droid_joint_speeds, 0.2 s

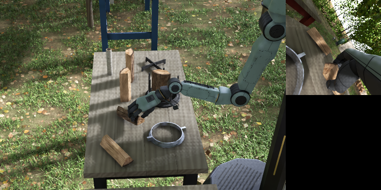R joints -33 9 96 14 -50 -42, 579 380 74, 45 9 -89, 37 89 27, 46, tips 19 23 148, 27 89 150, 5 88 150, -16 83 145. Torso joints 601. Base. Camera -371 1708 1412, 46 -66 -59, -82 -57 0

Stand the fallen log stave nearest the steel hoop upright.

[0.35, 0.44, 0.03, 0.67, -1.09, 0.32, 0.73, 0.000, 0.000, 0.000, 0.000, 0.000, 0.000, 0.000, 0.000, 0.000, 0.000, -0.005, -0.002, 0.000, 0.000, 0.000, 0.00]
